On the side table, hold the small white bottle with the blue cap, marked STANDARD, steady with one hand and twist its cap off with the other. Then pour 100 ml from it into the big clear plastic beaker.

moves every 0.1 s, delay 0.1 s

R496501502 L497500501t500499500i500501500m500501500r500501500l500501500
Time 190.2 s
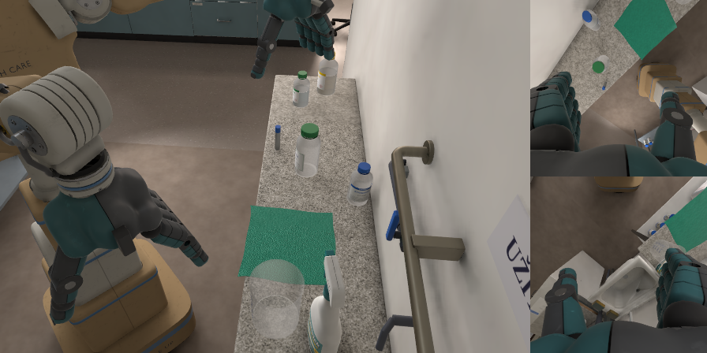C544 R450622328499600500578500563156t500404681i543593684m514593684r486593684l457593684e379572367 L515611469500600500422500437156t500597680i543407683m514407683r486407683l457407683e472579531

R496499501500502499500t500506500i500494500m500494500r500494500l500494500 L498500499498498501500t500494500i500506500m500506500r500506500l500506500
R498496501500506497500t500511500i500489500m500489500r500489500l500489500 L500501496496494502500t500488500i500512500m500512500r500512500l500512500
R500492500500513496500t500511500i500489500m500489500r500489500l500489500 L501502492493488505500t500488500i500512500m500512500r500512500l500512500
R503486500500521494500t500510499i500489500m500489500r500489500l500489500 L502503487490481509500t500490500i500511500m500511500r500511500l500511500
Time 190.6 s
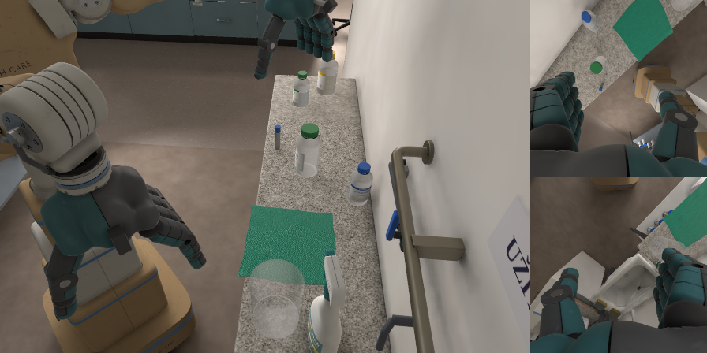C544 R451620328502600500582498557148t500411682i543585684m514585684r486585684l457585684e378574366 L515611468498600496427496432148t500589681i543415684m514415684r486415684l457415684e472580531

R505480501501527493500t500509499i500489500m500489500r500489500l500489500 L504503484487474513500t500490499i500511500m500511500r500511500l500511500
R506477500503532492500t500510499i500489499m500489499r500489499l500489499 L505504482484468517500t500490500i500511500m500511500r500511500l500511500
R506474499505535491500t500510499i500490499m500490499r500490499l500490499 L505504480484466520500t500490500i500511500m500511500r500511500l500511500
R504474501506535491500t500510500i500489500m500489500r500489500l500489500 L505504479485465522500t500490500i500511500m500511500r500511500l500511500
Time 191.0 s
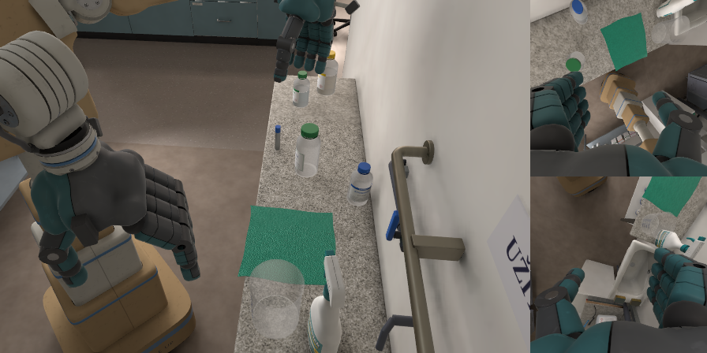C544 R455611327512599499598488517124t500422681i543571684m514571684r486571684l457571684e377574364 L518612460483594472464467413123t500578681i543429684m514429684r486429684l457429684e473583530

R503475501506534492500t500511500i500488500m500488500r500488500l500488500 L505504478486465524500t500490500i500511500m500511500r500511500l500511500
R503475501507534492500t500511500i500488500m500488500r500488500l500488500 L507504478486465526500t500490500i500511500m500511500r500511500l500511500
R503473502509535492500t500511500i500488500m500488500r500488500l500488500 L509504477486465528500t500490500i500511500m500511500r500511500l500511500
R502474502510534493500t500511500i500488500m500488500r500488500l500488500 L509503476487465529500t500490500i500504500m500504500r500504500l500504500
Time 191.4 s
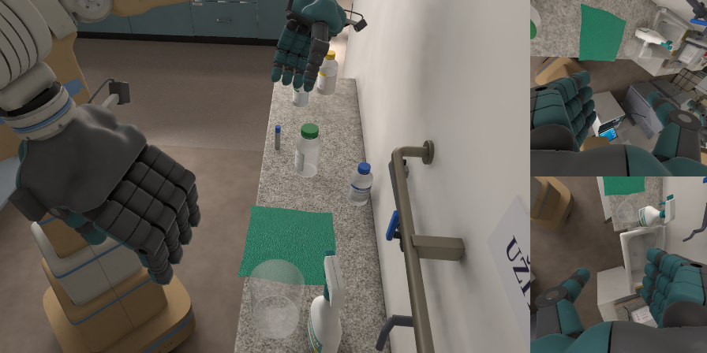C544 R458600327524597499591477465099t500433681i543558683m514558683r486558683l457558683e376572362 L521613449473576441527448419100t500567681i543442684m514442684r486442684l457442684e473587531

R501474503511534493500t500511500i500488500m500488500r500488500l500488500 L510503475488465531500t500490500i500504500m500504500r500504500l500504500
R500474503512534493500t500511500i500488500m500488500r500488500l500488500 L511503474487465533500t500498500
R499474503513533493500t500511500i500488500m500488500r500488500l500488500 L512503474487466534500t500490499i500507499m500507499r500507499l500507499
R499473504514533493500t500511500i500495500m500495500r500495500l500495500 L512503475487467535500t500497500i500502500m500502500r500502500l500502500
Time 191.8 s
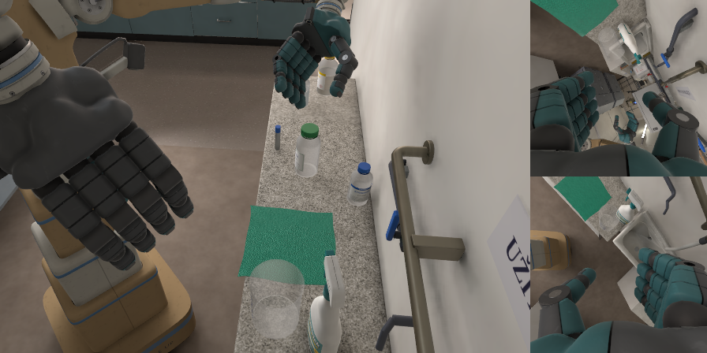C544 R459588328533594500558480421074t500444681i543544684m514544684r486544684l457544684e374568361 L527614437480551416584464459087t500560681i543447684m514447684r486447684l457447684e470592535

R499473504514533494500t500512500i500495500m500495500r500495500l500495500 L512503476487467537500t500496500
R499474505515532495500t500512500i500497500m500497500r500497500l500497500 L512503477486467538500t500499500i500498500m500498500r500498500l500498500
R499474506516532495500t500503499 L512503480485468538500
R498473505517532495500t500511498i500493499m500493499r500493499l500493499 L511504482484469537500
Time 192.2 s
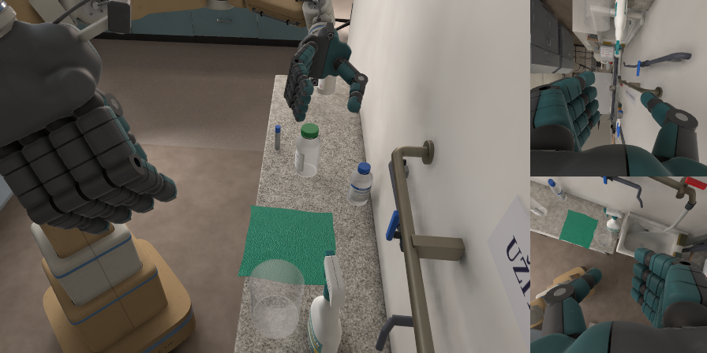C544 R460576330541591502511497401056t500456681i543538684m514538684r486538684l457538684e373563360 L534615426503527404598516508082t500556681i543448684m514448684r486448684l457448684e467597540

R497473505517531495500t500504500i500499500m500499500r500499500l500499500 L509503485483470536500
R497474506518531495500t500509498i500496499m500496499r500496499l500496499 L507501489481471535500
R497474507519531495500t500500501i500502500m500502500r500502500l500502500 L504499493477473534500
R496473507520531496500 L502498498475474532500
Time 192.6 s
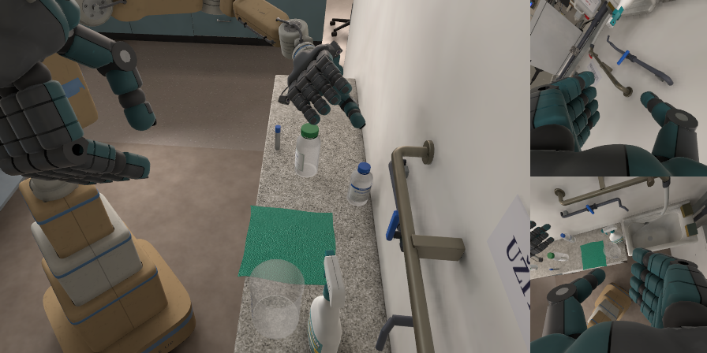C544 R461564332549587504465523409046t500462680i543534683m514534683r486534683l457534683e371557360 L540616420536512407564569534082t500556681i543448683m514448683r486448683l457448683e463601544

R496476506518527496500t500498501 L499498502476478526500
R496481505514520497500 L497496505479483519500
R496485504512517498500 L496494506481487515500
R496484505513517498500 L496495507481487515500
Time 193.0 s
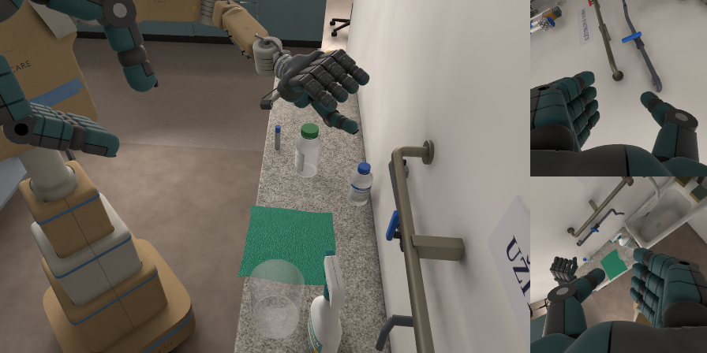C544 R460554334554584506437545436050t500461680i543536683m514536683r486536683l457536683e369553360 L542615421561500420524595518082t500556681i543448683m514448683r486448683l457448683e460610545

R496480507516521497500 L495493512474484518500
R495476507520525497500 L494490516466482521500
R494476508520524498500 L492488520461481522500
R494480507518521498500 L491488523459481521500
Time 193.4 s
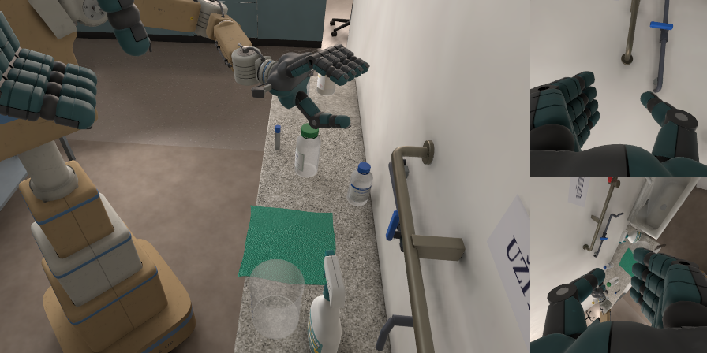C544 R459545336559580508424559474050t500461680i543536683m514536683r486536683l457536683e367549360 L541611427579491440495597478082t500556681i543448683m514448683r486448683l457448683e457619544

R495486505513515498500 L491488525458480520500
R496492503508509499500 L491489525457480520500
R497496502 L491490526457480518500
R497499501501501500500 L491491526457480517500
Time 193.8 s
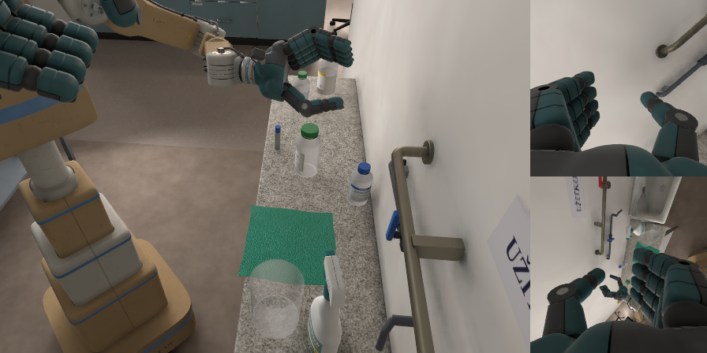C544 R459539338562578509422562500050t500461680i543536683m514536683r486536683l457536683e366546360 L538607438596491472483560422082t500556681i543448683m514448683r486448683l457448683e455633536

R497501501 L492492523462482514500
L493493519468484512500
L494496513478487508500
L495497508486491505500
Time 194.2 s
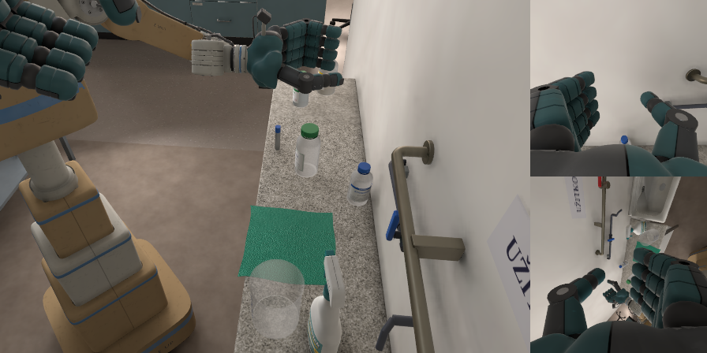C544 R459539338562578509422562500050t500461680i543536683m514536683r486536683l457536683e366545360 L535604448600504498498509400082t500556681i543448683m514448683r486448683l457448683e458637524

L497498504
hold
L499499501500500499500
hold
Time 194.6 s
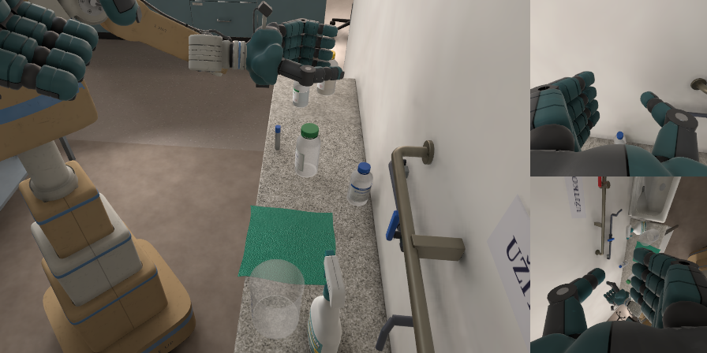C544 R459539338562578509422562500050t500461680i543536683m514536683r486536683l457536683e366545360 L535604450600507503503500400082t500556681i543448683m514448683r486448683l457448683e460637520

L498500500
hold
hold
R496501501
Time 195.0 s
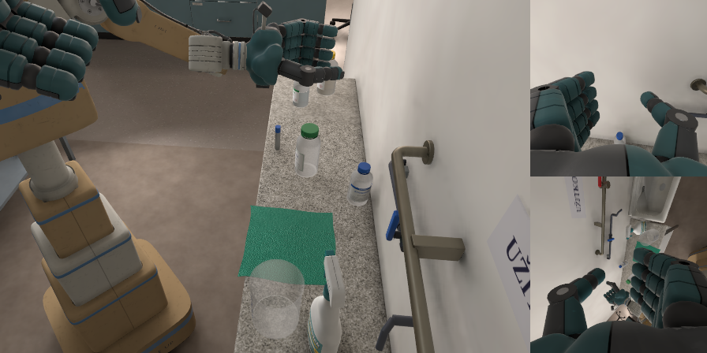C544 R459539338562578509422562500050t500461680i543536683m514536683r486536683l457536683e366545360 L535604450600507503503500400082t500556681i543448683m514448683r486448683l457448683e460638520

R495501501 L497499501
hold
hold
L498500500
hold
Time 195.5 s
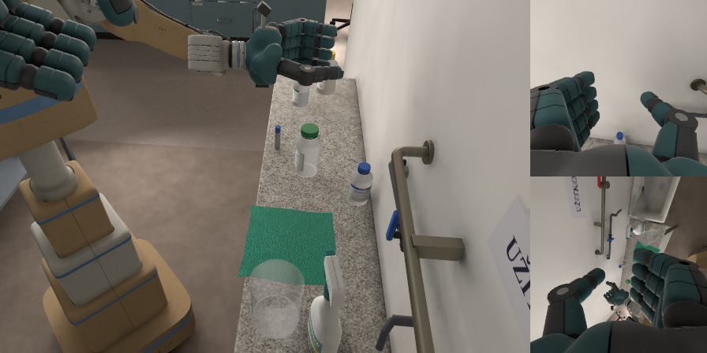C544 R458539338562578509422562500050t500461680i543536683m514536683r486536683l457536683e366546359 L534603450600506503503500400082t500556681i543448683m514448683r486448683l457448683e460638520

R497501501
R497503501 L498502500
R497506501e500505501 L498505500e500507497
R498510501e500508502 L498509501e501511497
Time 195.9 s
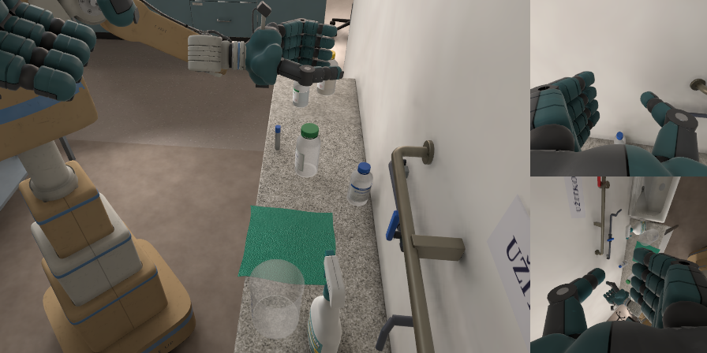C544 R458540338562578509422562500050t500461680i543536683m514536683r486536683l457536683e366547359 L534604450600506503503500400082t500556681i543448683m514448683r486448683l457448683e459638520

R498514500e500511502 L498513501e501514498
R497516501e500515501 L498516500500500500500e501517498
R497519501e500519500 L498519500e501520497
R497523500e501523499 L498522500e499523498
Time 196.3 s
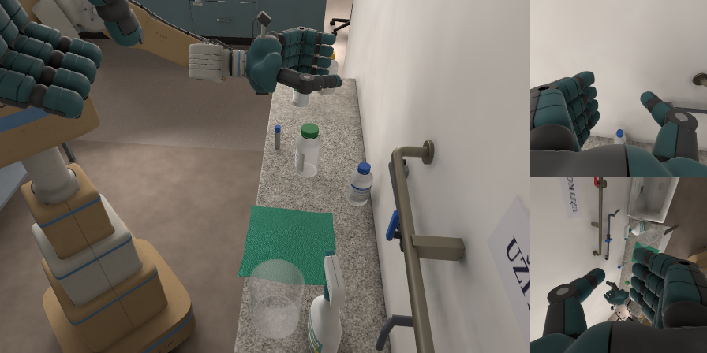C544 R458545339562578509422562500050t500461680i543536683m514536683r486536683l457536683e366553359 L534609450600507503503500400082t500556681i543448683m514448683r486448683l457448683e459644520

R498526500e502527497 L498525501e497526498
R498526500e502526498 L498525501e497525498
R498522501e501521500 L499521500e500522498
R497519501e500518501 L499519500e502520498
